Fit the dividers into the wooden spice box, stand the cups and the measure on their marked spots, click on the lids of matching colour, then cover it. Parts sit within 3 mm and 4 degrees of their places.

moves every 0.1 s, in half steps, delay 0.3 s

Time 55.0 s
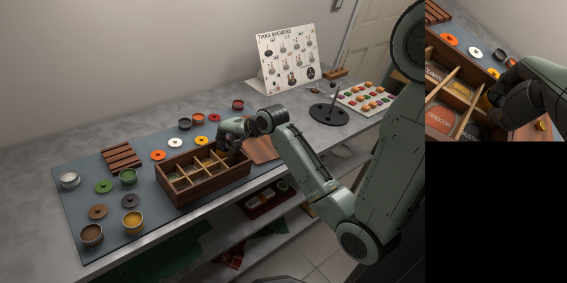C539 R519654431495599510445489583009t519543647i531571650m509572649r486552567e587625334

Rt500496501
Rt500497501i500500499r500500501
Rt500501500i500502500m499500500r500498506
R500498500r500497508
Rt500501500r500497508
Rr500499506
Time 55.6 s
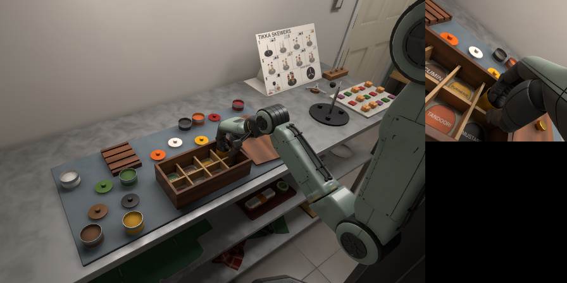C539 R519654431495599510445489583013t519539648i531570650m509572650r486552567e587625334

hold
hold
R500490500
R500480500
R500468500
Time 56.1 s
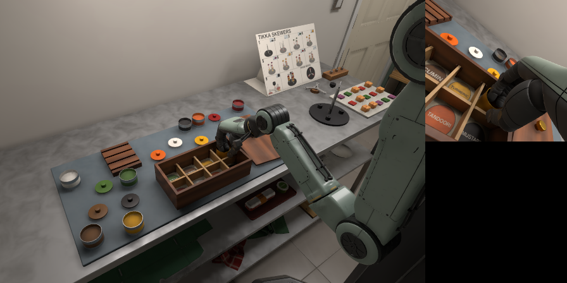C539 R519654431495599510445489583014t519540648i531572650m508573650r487548577e587625334

R498460499r500500501
R498466499
R500476500r500500501
Rr500500501
hold
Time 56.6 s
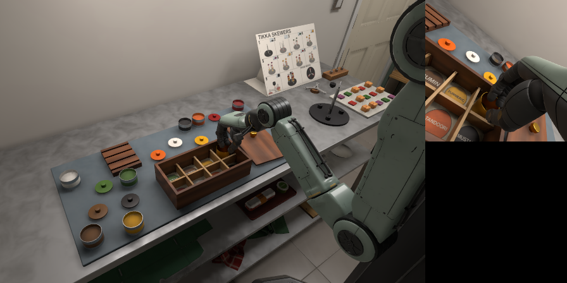C539 R519647431495599510445489583014t519540648i531572650m508573650r487549578e585626336

R500500500
hold
Ri500501500
Rt500494501i499508502m499497497
Rt500479503i498525504m498484483
Rt501462502i494540502m499479462
Rt501457499i490541497m501486451
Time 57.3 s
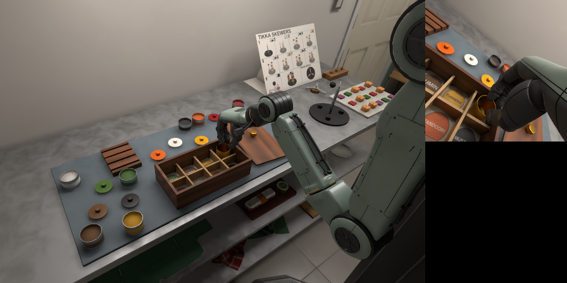C539 R519644431495599510445489583014t519540648i531572650m508573650r487549580e585626337

Rt501466496i492529494m501497460
Ri494514496m501501478
Rm500500491
hold
hold
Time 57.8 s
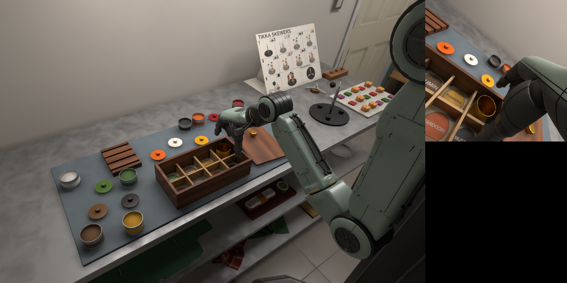C539 R519644431495599510445489583066t520499651i523616652m507552604r487549580e585626337

R503498514t500506501i500493501
R505498529t500510501i500489501
R507498540501500498500t500513501i500487501
R508498546t500512500i500489500
R510496547499500497500t499511500i500490500
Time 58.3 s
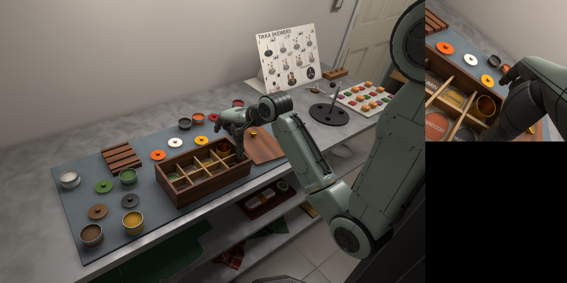C539 R519644432495599510445489583081t520488648i520623649m508553589r487549580e584626338

R510496547t499511500i500490500
R508496546501500498500t500511500i500489500
R508498546502500497500t500511500i500489500
R508498546t500510500i500489500
R510498547501500498500t500510500i500489500
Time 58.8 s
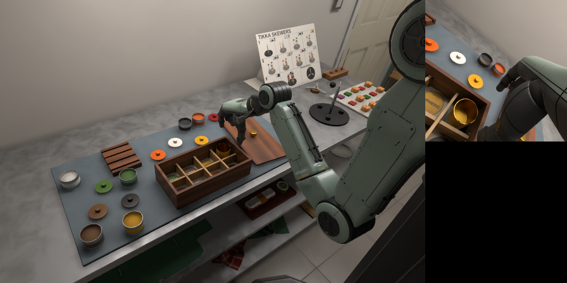C539 R521643445496599509445490583053t519507649i520604650m508553589r487549580e578626347

R510498547499500497500t500509500i500489500
R510498547500502496500t500509500i500489500
R507498548t500509500i501490501
R507498548501500498500t500510500i501489500
R510498547501500498500t500510500i501489500
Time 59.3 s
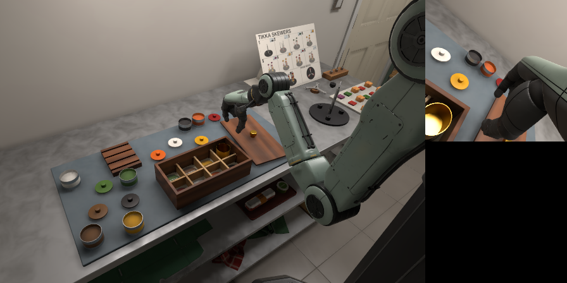C539 R524643458498600509444491583029t520522649i520588650m508552589r487549580e574625358

R510500547502500497500t500511500i500494500
R510500547t500511500i500495500
R508498546501500498500t500501499
R508500546501500498500t500504498i501491498m500500499r500500499
R510500547501500498500t500501500i500498500m500500501r500500501
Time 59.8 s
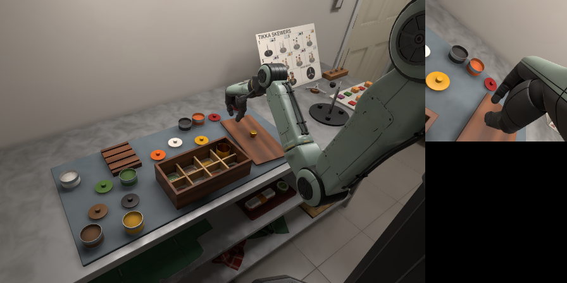C539 R527642471501599510444492583007t519537649i521572650m508552589r487549580e572623369

R510500547502500497500t500503500i500498499m501500500r500499500
R508500546t501506499i501496499m500500498r500500498
R508500546501500498500t500500501i500501500m500500501r500500499
R508500546501500498500t500499500m500500501r500500501
R508502546501500498500t500504499i500498499m500500499r500500499
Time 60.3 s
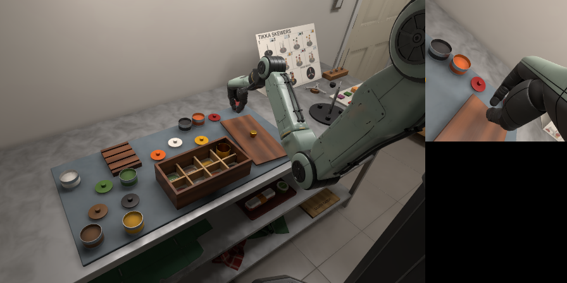C539 R530643484503599510444493583000t520543648i522567650m508552590r487548580e570620380

R510502547501500498500t500501500i500501501m500501500r500500501
R510502547502500497500t500506499i500496499m500500498r500500499
R508502546t500508498i501493498m500500496r500500497
R508504546501502498500t500498501i500502501m500500501r500500501
R508506546501502498500
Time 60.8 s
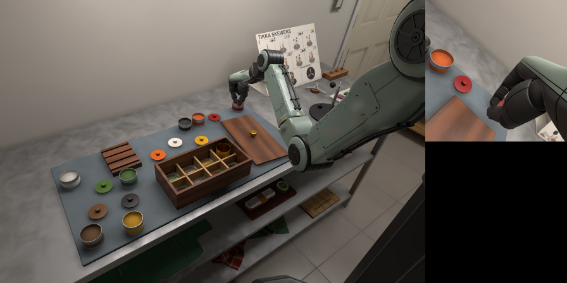C539 R532643497505599510444494582000t520547647i522565649m508553588r487548578e569615390

R508508546502500497500
R509510544m500500501
R509512544501500498500t500499500
R509516541501500498500
R507520530
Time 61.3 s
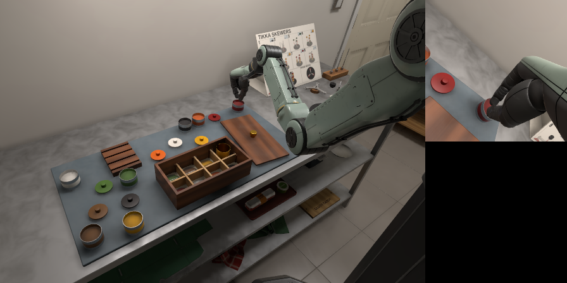C539 R535645511508599511444496583000t520545649i522568651m508553589r487548580e568610400

R504522519503500499500
R502514508
hold
hold
hold
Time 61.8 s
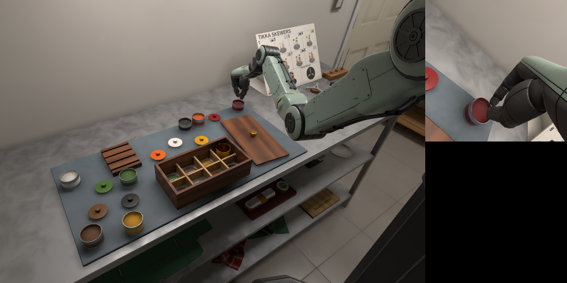C539 R537650520509599511444496583000t520544649i522568651m508553589r487548580e568604408

R500508500
R500518500
R501522498
R501524498
R499522497
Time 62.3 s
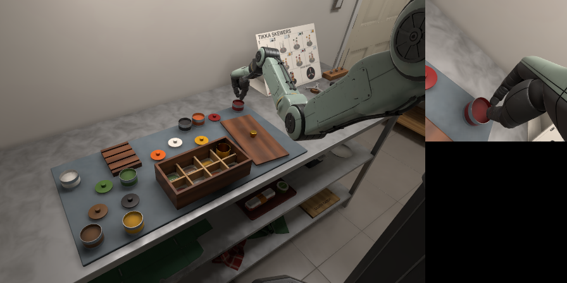C539 R537651521509599512444495583000t520544649i522568651m508553590r487548580e568605408

R498518499
R500510500
Rt500499500i500501500
Rt500495500i499505500
Rt500490500i499508500
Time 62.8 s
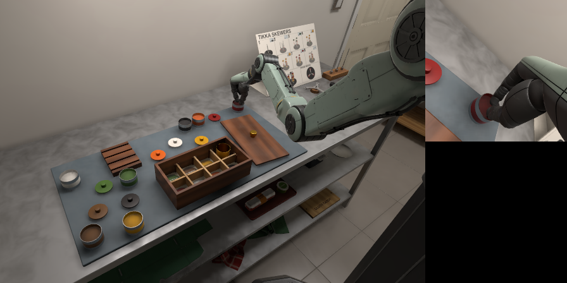C539 R537657520509599511444496583000t520544649i522568651m508553590r487548580e568605407

Rt500485500i499511500
Rt499480500i498515500
Rt499477500i497519500
Rt499476501i497522501
Rt498474502i496525502
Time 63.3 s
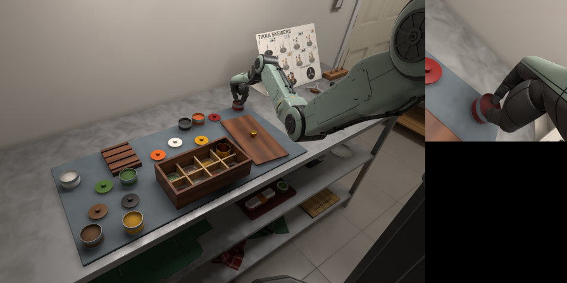C539 R537657520509599512444495583002t521541647i522570649m508553590r487548580e568605407

Rt499472503i496528503
Rt498470504i495531504
R498498499t498467504i495534504
R498486499t498465504i495536504
R495472492500498500500t498464504i494539504
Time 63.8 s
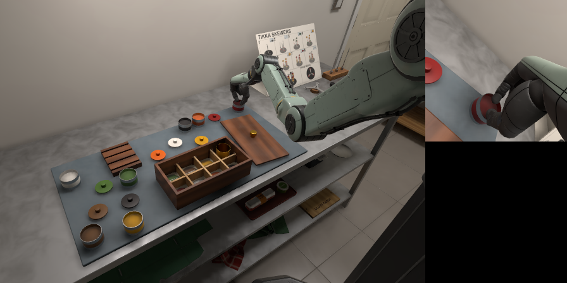C539 R537657520509599511444496583004t521539644i522570645m508553590r487548580e568605407

R487460465500494500500i494542503
R475456436500490500500t498462504i494545503
R465460418498486499500t498460504i493547502
R460466410497484501500t498458504i493548501
R460472407497482501500t499455503
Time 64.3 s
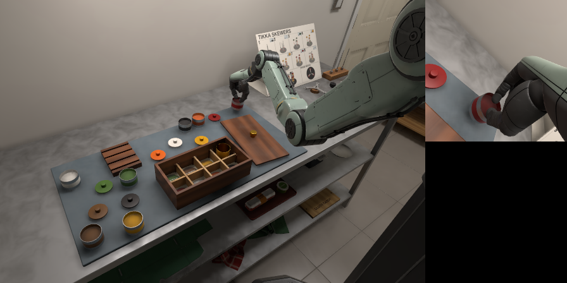C539 R535651515509599512441495581003t521541645i522572647m508553590r487548580e568607404

R460476407497482501500t499453503i494546499
R460480407496484502500t499451502
R459480405496482502500t500450503
R458482403497482501500t500450502
R459484405497484501500t499450502
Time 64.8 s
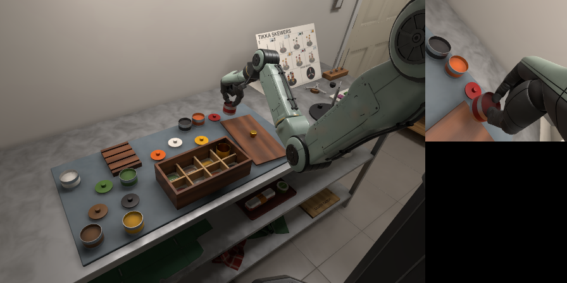C539 R524642490506599513430495571001t520543645i521574649m508553589r487548580e567616389

R459484405496482500500t501449502
R459484405496482500500t501449502
R459486405496482502500t500448501
R458488403496482502500t503448501
R458488403497482501500t502448501
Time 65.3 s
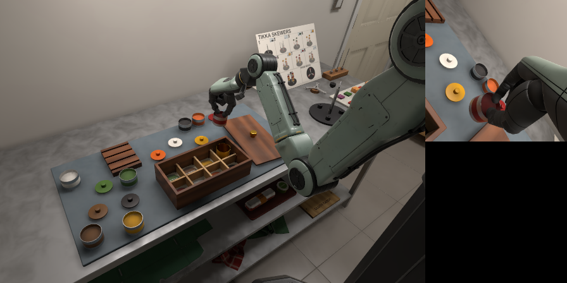C539 R513637464504599513419496558002t521542646i521573648m508553589r487548580e568621374

R459490405497482501500t498448500
R459490405497482501500
R458492403497482501500
R458494403496484502500t494449500
R458496403496484502500t492450500
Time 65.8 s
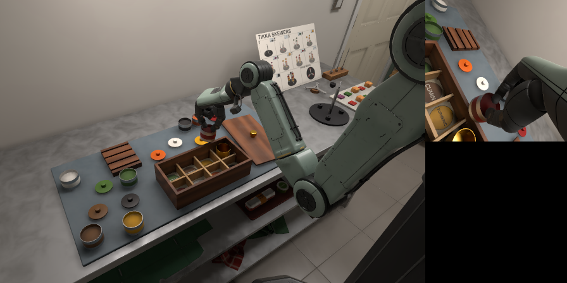C539 R502634440501599513411496546002t521541647i521572648m508553589r487548580e569624362

R458498403497482501500
R459500405497482501500t494451500
R462506408497482501500t495451500
R465512418497484501500t496451500
R474518440496490502500t499451501
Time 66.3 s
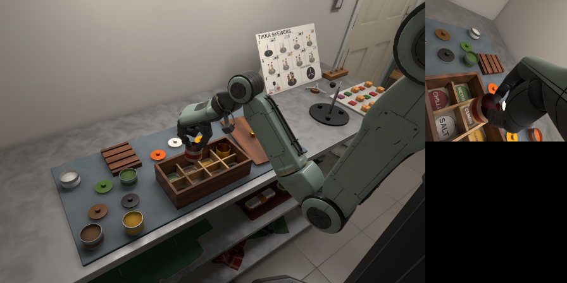C539 R490633411499599511404496529002t518541647i521572648m508553589r487548580e572626353

R486520467496494502500t495453501
R494514487497496501500t494454501
Rt495454501
Rt495454501
Rt494454501
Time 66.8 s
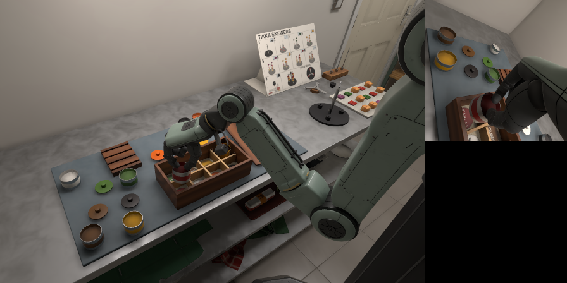C539 R483637395498600510402496519002t519541646i521572648m508553589r487548580e575626348

R500500500t495455501
R499508502
R499520502503500499500t500455501
R500534500t494456501
R499546497t499456502
R501550498
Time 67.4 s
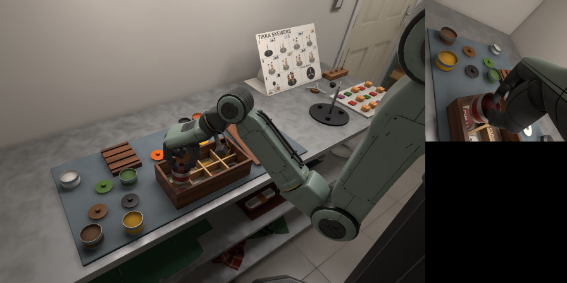C539 R483638395498600509402496519002t519541646i521573648m508553589r487548580e576626348

R500548500t493456501
R500540500t498455502
R500530500t498474504i496525504
R500520500t500490504i499507503
R500514500t500496503i500500502
